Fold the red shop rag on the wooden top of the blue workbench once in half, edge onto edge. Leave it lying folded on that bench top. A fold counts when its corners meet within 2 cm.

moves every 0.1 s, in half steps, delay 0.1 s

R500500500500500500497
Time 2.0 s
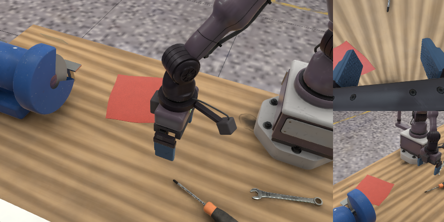C548 R508623346500600500463500407094e561527370

R496502514500490500500
R489508536500476500494
R481514561500460500500
R477518581500446500494
R473520592500440500500
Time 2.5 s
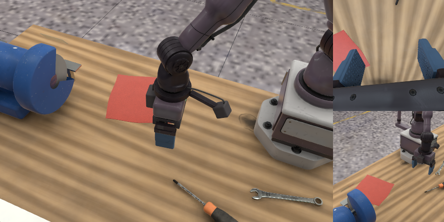C548 R504626358500600500490500401079e558528376

R472522590500438500494
R472526590500438500500
R472528590500438500495
R472530590501438502500
R474530589501438502494
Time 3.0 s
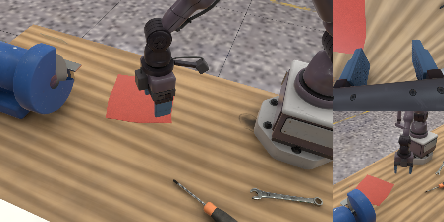C548 R496633382500600500545500411068e551533389

R475532588500438500500
R474536586500438500496
R474540586500438500500
R474544583501436502500
R476550579501438502500
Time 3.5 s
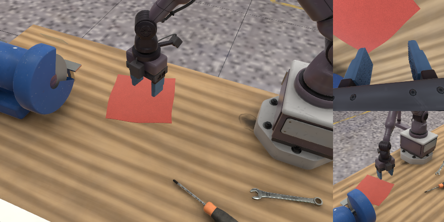C548 R489643405500600500586500450058e544543406

R478558572500438500500
R483560557500444500500
R489558536501454502500
R494540518501470502500
R498518507
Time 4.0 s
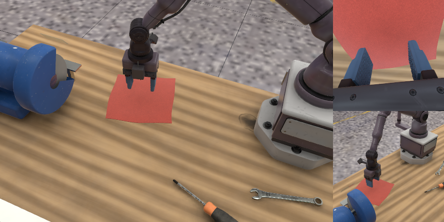C548 R485657418500600500600500493058e539556416

hold
hold
R502502499500500500500
R500518497
R498538494
R498546494
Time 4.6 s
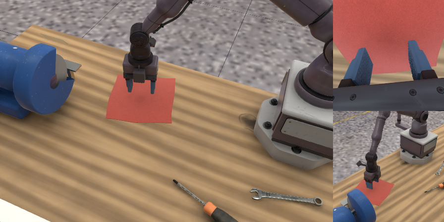C548 R485662417500600500600500494058e537559416

R500546497
R500534500
R500522500
R500510500
hold
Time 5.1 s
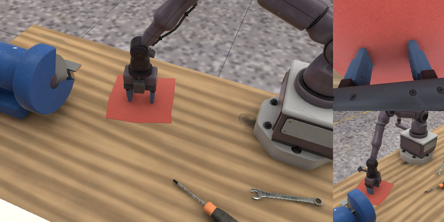C548 R485669417500600500600500494058e535564416

R500506500500500500490
R500506500500500500490
R502506499500500500497
hold
hold
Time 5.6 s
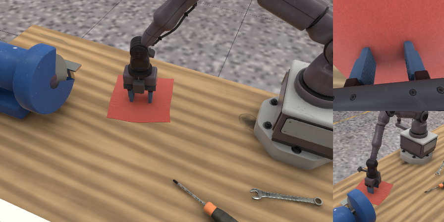C548 R485669417500600500600500494046e535564416

hold
R503506500500500500490
hold
R502506499500500500497
hold
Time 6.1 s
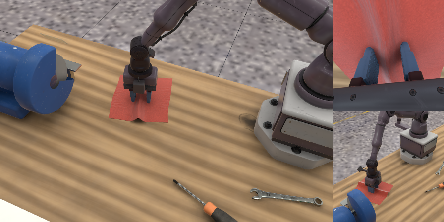C548 R485669417500600500600500494034e535564416

R500506500500500500490
hold
R503506500500500500497
hold
R503506500500502500490
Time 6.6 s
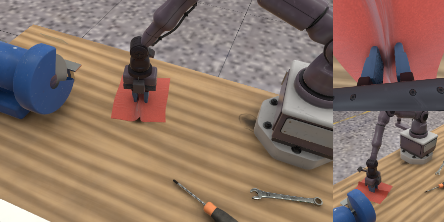C548 R485669417500600500600500494021e535564416

hold
hold
hold
R503506500500500500494
R503506500500500500494
hold
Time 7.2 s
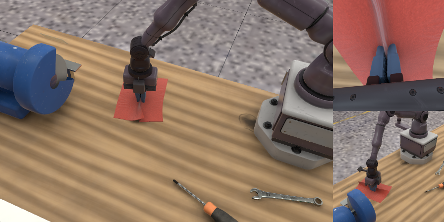C548 R485669417499600500600501493003e535564416

hold
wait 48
R510468499500500500500
R521432497500500503500
R536414498501500507500
R553422497501500510500
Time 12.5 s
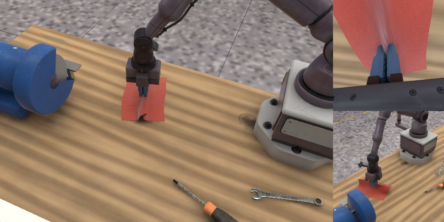C548 R489658417497600500600503493003e541553416

R574446494500500513500
R591474493500500516500
R600498493502500517500
R597516493502500517500
R590536491499500511500
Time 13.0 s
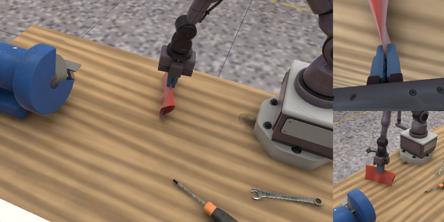C548 R512652415482598502598518493003e554536413

R580550492
R567556495499500490500
R553552497500500479500
R534540497499500474500
R520526499498500476500
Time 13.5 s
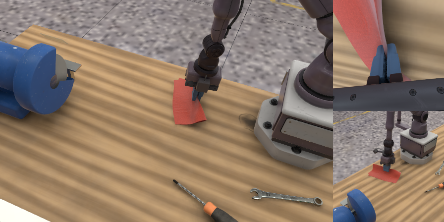C548 R529665414492600501599508493003e546542411

R510514499498500483500
R503508500501498492540
R500504500500500497540
R500500500499500498540
R500498500500500500524
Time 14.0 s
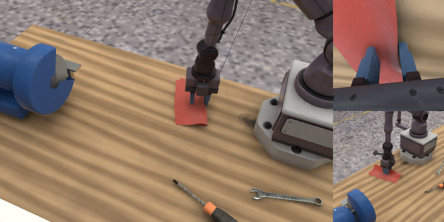C548 R530667414500600500600500493050e546545413

hold
R500500500
R501498502
R500480506
R499462517500500500484
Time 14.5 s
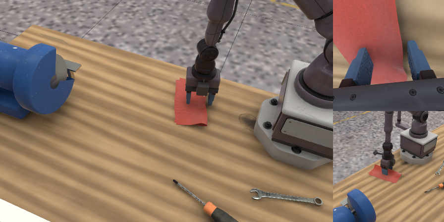C548 R530665415500600500600500493056e547543413

R497460545
R497468574500500500460
R498484586500500500474
R501496581
R501502550
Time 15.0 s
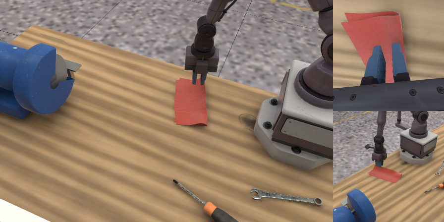C548 R529658432500600500600500494014e559541426

hold
R498500501
R500500500
R502502499500500500486
R510508499
R517514498
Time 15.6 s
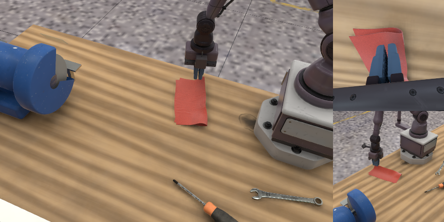C548 R530659434500600500600500494000e559542428

R517520498
R514520498
R517520498
R521520497
R520522499
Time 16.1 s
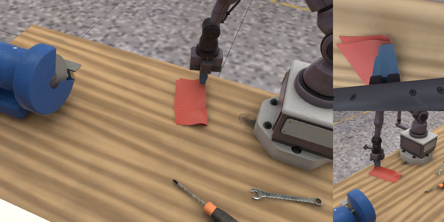C548 R535664434500600500600500494000e557544428

R516520500
R510516499
R504512499
R502506499
R500502500
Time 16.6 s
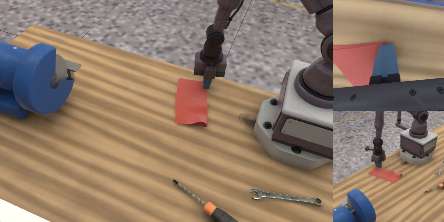C548 R537668434500600500600500494000e555547429

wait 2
R500476503
R498452504500500500528
R494430508
R489418515500500500540e562448489
R479416528500500500538e560456490
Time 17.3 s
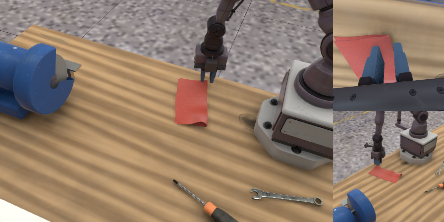C548 R536657435500600500600500494038e565537427

R470422539500500500540e549470495
R462436551499500498528e531488505
R456452559
R459472557
R467488547
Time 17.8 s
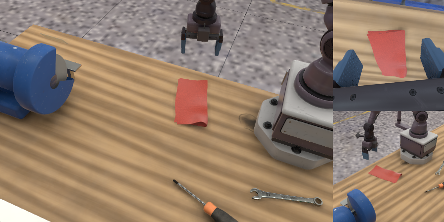C548 R527640447500600500600500494094e572535429

R480496525
R492498509
R498500501
hold
hold
